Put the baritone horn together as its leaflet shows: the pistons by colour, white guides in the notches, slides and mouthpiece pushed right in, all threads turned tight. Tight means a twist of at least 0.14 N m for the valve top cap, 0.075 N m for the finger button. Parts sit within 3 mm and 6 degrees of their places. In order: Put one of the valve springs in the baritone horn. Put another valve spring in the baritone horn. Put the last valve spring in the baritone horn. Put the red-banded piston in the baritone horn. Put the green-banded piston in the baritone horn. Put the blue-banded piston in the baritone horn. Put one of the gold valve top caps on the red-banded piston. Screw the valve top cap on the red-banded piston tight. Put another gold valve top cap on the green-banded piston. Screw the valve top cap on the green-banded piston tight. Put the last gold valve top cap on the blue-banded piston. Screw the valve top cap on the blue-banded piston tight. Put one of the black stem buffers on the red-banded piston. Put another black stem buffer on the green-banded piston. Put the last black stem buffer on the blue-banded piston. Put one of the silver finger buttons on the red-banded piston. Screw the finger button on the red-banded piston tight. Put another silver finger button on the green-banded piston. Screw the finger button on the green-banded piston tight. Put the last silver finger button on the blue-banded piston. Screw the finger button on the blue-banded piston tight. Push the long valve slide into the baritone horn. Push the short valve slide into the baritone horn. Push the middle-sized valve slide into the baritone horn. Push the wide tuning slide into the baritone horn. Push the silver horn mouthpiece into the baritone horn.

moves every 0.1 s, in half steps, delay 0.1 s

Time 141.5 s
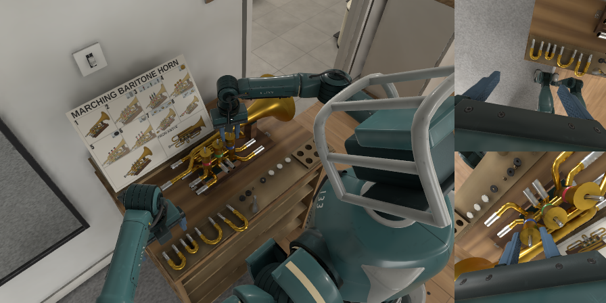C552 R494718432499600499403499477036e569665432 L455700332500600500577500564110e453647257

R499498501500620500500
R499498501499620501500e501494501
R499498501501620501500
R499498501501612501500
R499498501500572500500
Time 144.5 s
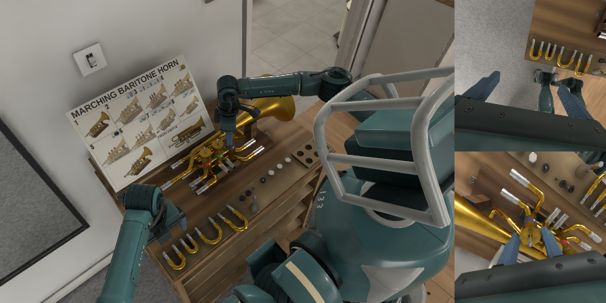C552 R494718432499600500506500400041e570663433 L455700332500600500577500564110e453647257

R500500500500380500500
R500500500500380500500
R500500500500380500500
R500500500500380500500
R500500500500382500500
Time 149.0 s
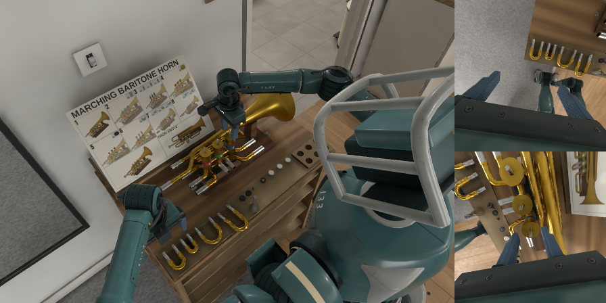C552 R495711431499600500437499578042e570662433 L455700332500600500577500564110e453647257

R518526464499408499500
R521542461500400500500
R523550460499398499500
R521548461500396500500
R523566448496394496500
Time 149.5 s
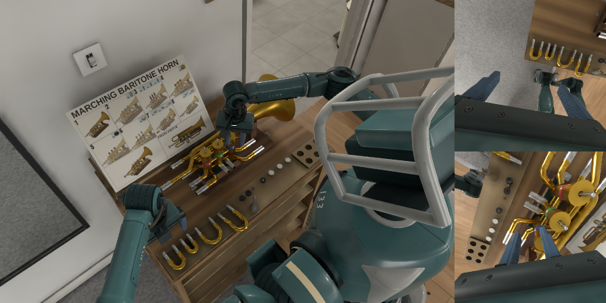C552 R499718423498600500400498505036e574665435 L455700332500600500577500564110e453647257

R520554460499396499500
R521548461500398500500
R521548461500398500500
R521550461500396500500
R521550461499398499500
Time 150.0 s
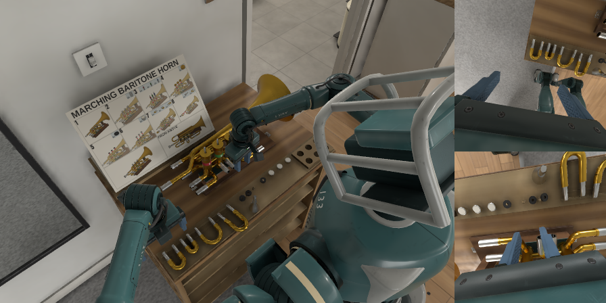C552 R505732412499600500436500423036e576671435 L455700332500600500577500564110e453647257

R520554460500398500500
R518556464500408500500
R515556472500422500500
R509542481500446500500
R505520490500476500500
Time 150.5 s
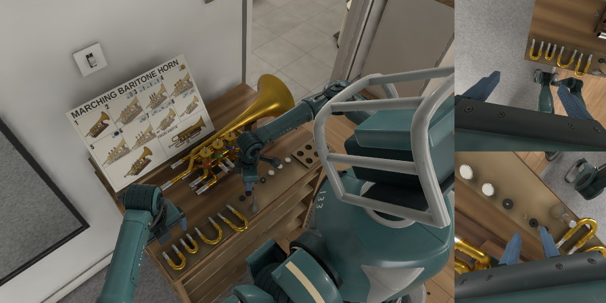C552 R509747403499600500512500401036e576677434 L455700332500600500577500564110e453647257

hold
hold
hold
R500522497497500500500
R500544497
R500552497
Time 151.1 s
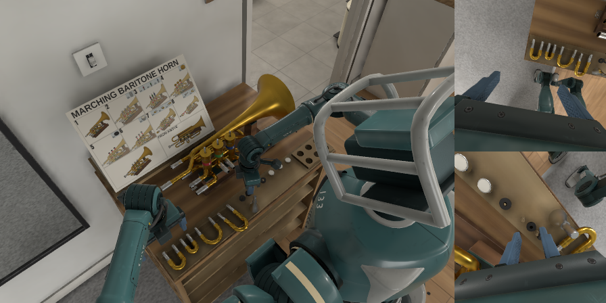C552 R509749402499600500517500401036e576678433 L455700332500600500577500564110e453647257

R499544499
R501528499
R500510500
hold
R500500500500500500483
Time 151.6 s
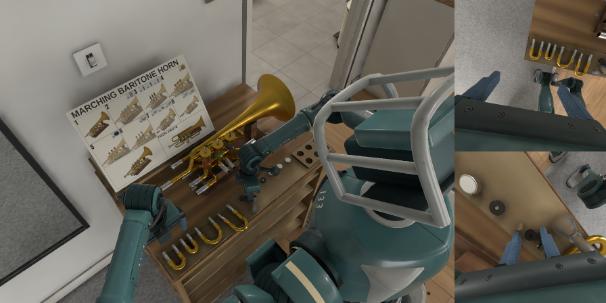C552 R509758402499600499517499401036e576683432 L455700332500600500577500564110e453647257

hold
hold
hold
hold
hold
R499466501500498500497e498476507
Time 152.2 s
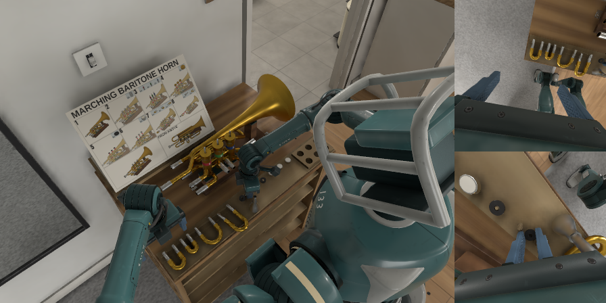C552 R509758402499600499517499401021e576683431 L455700332500600500577500564110e453647257

R496432501500494500500
R489406502500478500500
R484402501500460500500
R474402502500440500500
R467412503500426500500
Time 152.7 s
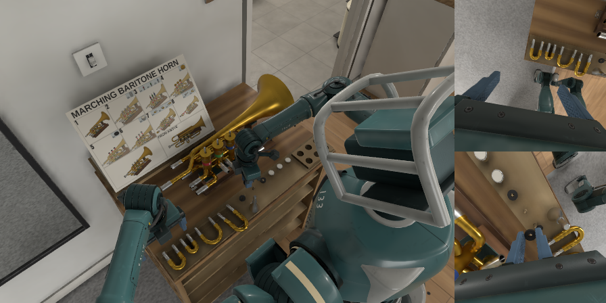C552 R507739402499600499537500407021e575673434 L455700332500600500577500564110e453647257

R463428504500416500500
R465442503500414500500
R465452503500414500500
R462456503500414500500
R460460504500414500500
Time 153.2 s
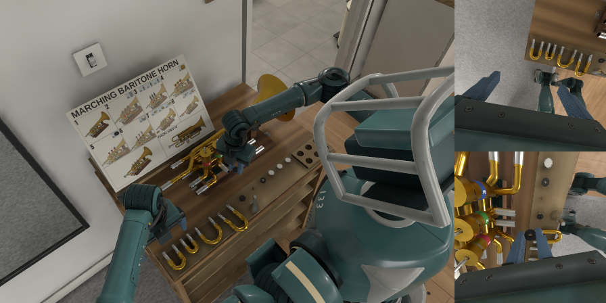C552 R499723402499600499587500450021e568663432 L455700332500600500577500564110e453647257

R460460507500414500500
R459462511500414500500
R453462517500414500500
R444462528500416500500
R435464539500420500500
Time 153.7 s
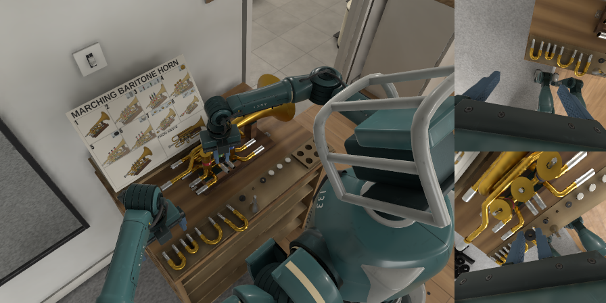C552 R487712406500600499595501532021e560658426 L455700332500600500577500564110e453647257

R437474547500442500500
R447486546500466500500
R469496531501486501500
hold
hold
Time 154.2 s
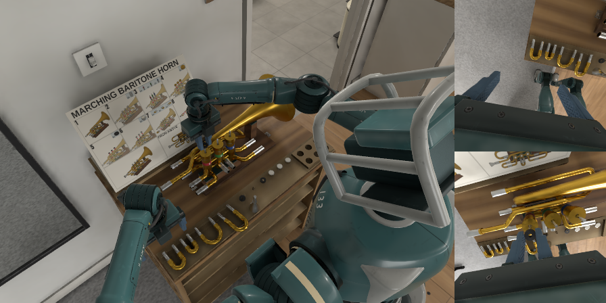C552 R475707415500600498577501564021e549655416 L454700332500600500577500564110e453647257

hold
R500510500501500501500
R500518500
R500524500501498501500
R500526500
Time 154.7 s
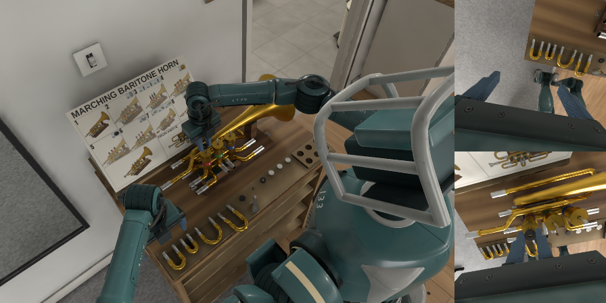C552 R475710415499600499577501564021e550656416 L455700332500600500577500564110e453647257

R500530500
R500530500
R500520500
hold
R500500500
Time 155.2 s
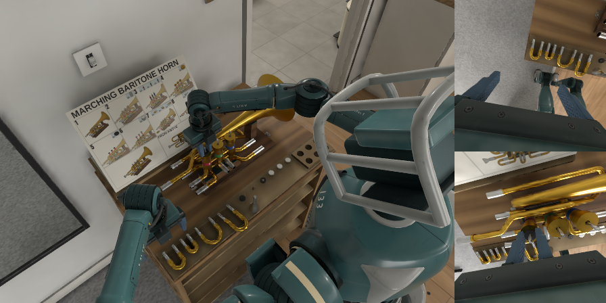C552 R474716415499600500576501565021e550660417 L455700332500600500577500564110e453647257

hold
R500500500500500500508
hold
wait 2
R500496500
R499474501
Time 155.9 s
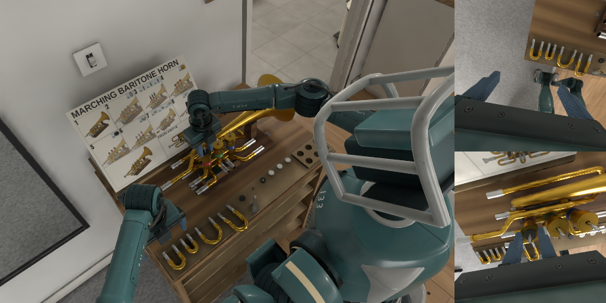C552 R474716415499600500576501565029e550660417 L455700332500600500577500564110e453647257

R501454499500504500500
R512466489507518502500
R523496481514532501505
R531520474520542501500
R531534471520546501500
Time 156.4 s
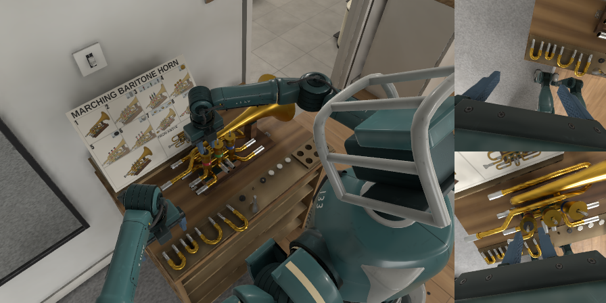C552 R476710414498600503581500558030e552656419 L455700332500600500577500564110e453647257

R535542470521548502500
R535546470523550501500
R537544469523550501500
R535544467521548502500
R537544469521548502500
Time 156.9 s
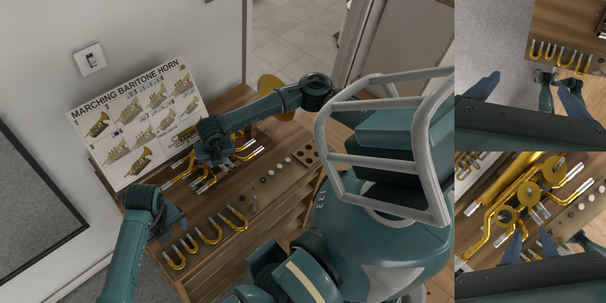C552 R485720405504597524599492515034e552658419 L455700332500600500577500564110e453647257

R538544470523548501500
R538548467523550501500
R537550466521550502500
R537558466521548502500
R534564469521546502500
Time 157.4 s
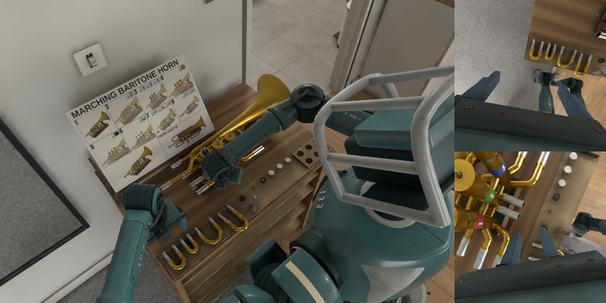C552 R494731398515592537596494474034e548664414 L455700332500600500577500564110e453647257

R526568475517536501500
R518560484510522499500
R507536493503510500500
R503514497
hold
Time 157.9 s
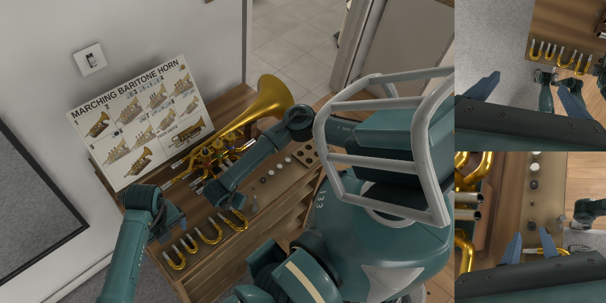C552 R501748391528586542583500445034e544674406 L455700332500600500577500564110e453647257

hold
R507520507
R515540516
R518548519
R514540517
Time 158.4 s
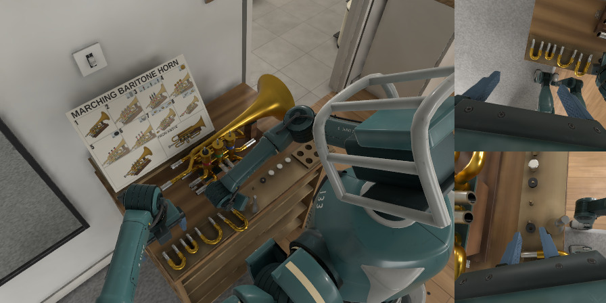C552 R503752393528586542583500445034e545676407 L455700332500600500577500564110e453647257

R508524512
hold
R500500500
R499500499500498500485
hold
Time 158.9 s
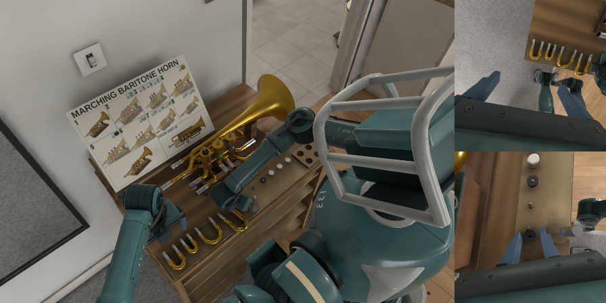C552 R504757395528586542583500445034e547679408 L455700332500600500577500564110e453647257

R500500500500500500500
hold
hold
hold
R497470494
R495438491500498500500
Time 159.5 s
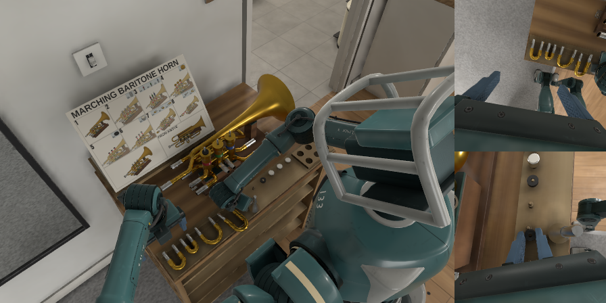C552 R504757395528586542584500445021e547679408 L455700332500600500577500564110e453647257

R492410500497492500500
R493400510490482498500
R491402519485466498500
R486416524479454498500
R485432528476450498500
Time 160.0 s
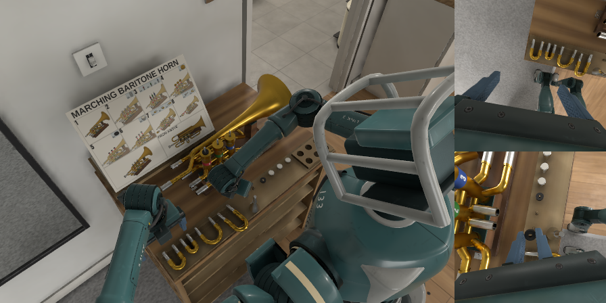C552 R502736396522589540590497457021e549665415 L455700332500600500577500564110e453647257

R485446528476450498500
R485454528476450498500
R483458526476448498500
R483462526476448498500
R483462529476448498500
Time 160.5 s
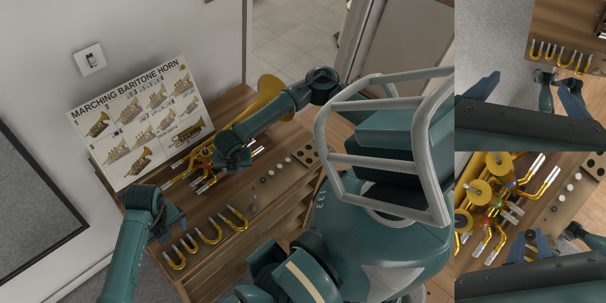C552 R498721403507596527600492503021e559656425 L455700332500600500577500564110e453647257

R479462533476448498500
R475462537476448498500
R467462550476448498500
R460464559477452499500
R454474562483464499500
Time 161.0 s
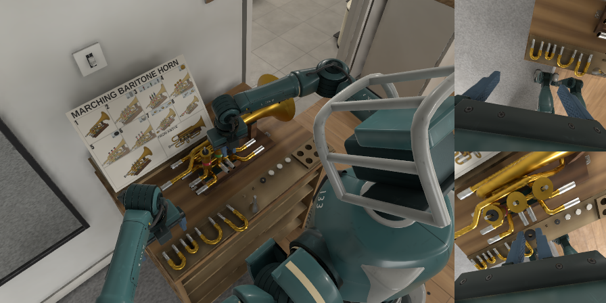C552 R492711413500600507587497549021e564654429 L455700332500600500577500564110e453647257

R457486554492478500500
R472496532
R490498512500498500500
R499500501
hold
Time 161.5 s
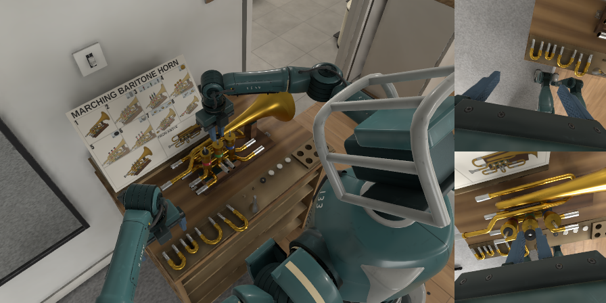C552 R484707424499600499577501564021e559654426 L455700332500600500577500564110e453647257

hold
hold
R500510500
R499518499
R499526499
R500526500
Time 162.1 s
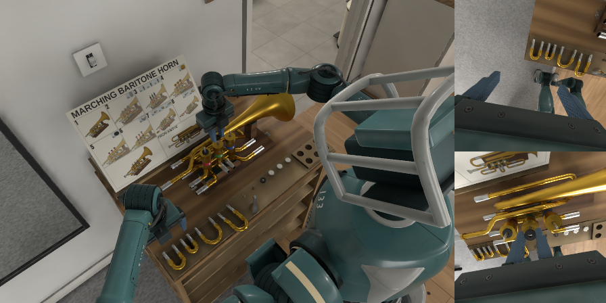C552 R484708424499600499577501564021e559655426 L455700332500600500577500564110e453647257

R500530500
R500532500
R500522500
hold
hold
